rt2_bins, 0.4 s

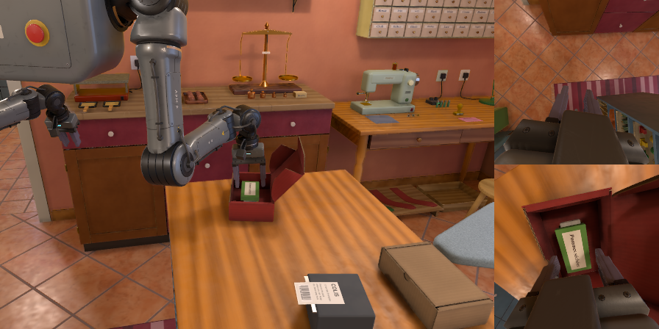R 282 -420 76, 1 -8 -100, 10 -99 9, 70. L 437 255 102, 42 4 -90, 11 -99 0, 32. Base. Camera -781 -533 624, 90 11 -42, 13 -99 2

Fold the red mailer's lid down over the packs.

0 127 128 149 114 126 128 66 128 128 128 128 128 128 168 128 128 128
